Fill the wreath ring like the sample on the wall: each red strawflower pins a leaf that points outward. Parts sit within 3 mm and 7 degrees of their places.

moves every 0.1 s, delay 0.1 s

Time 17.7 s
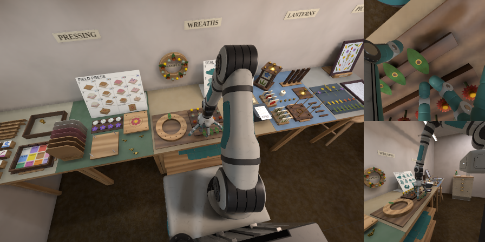C556 R537723387500600499478501598046t500439647i611464629m509513647r491513647l388464629e538566346

R500512499
R501509499500501500500
R501506499
R501503499
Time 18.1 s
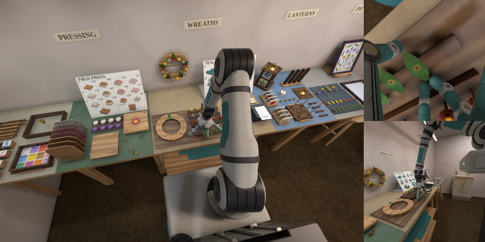C556 R537727387500600499480501598046t500439647i611464629m509513647r491513647l388464629e538570348

R500501499
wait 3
Rt500503500
hold
hold
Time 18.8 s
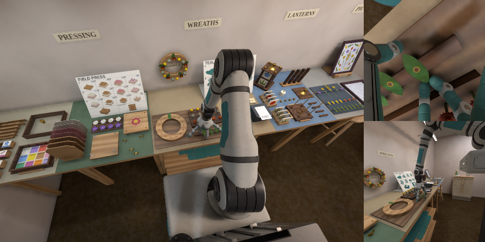C556 R537727387500600499480501598045t500442647i611464629m509513647r491513647l388464629e538570348

Rt500503500
hold
hold
Rt500502500
hold
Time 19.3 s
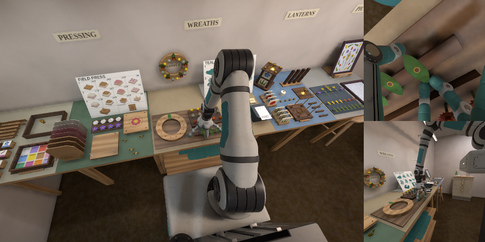C556 R537727387500600499480501598043t500444647i611464629m509513647r491513647l388464629e538570348

Rt500501500
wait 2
R501495499
R501489499
R499480500500503500500
R494473503500508500500
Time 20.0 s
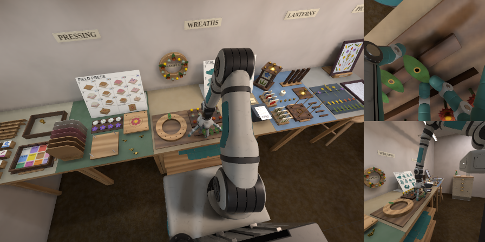C556 R537724387500600499480501598043t500444647i611464629m509513647r491513647l388464629e538567346

R484470509500517500500
R474472515500527500500
R468481519500535500500
R466490520500540500500
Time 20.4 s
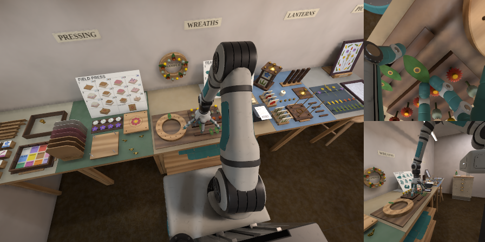C556 R526712394501600500520500598043t500444647i612464629m509513647r491513647l388464629e532561342

R466497519500541500500
R466501519501541501500
R468508518501537501500
R471513517500531501500
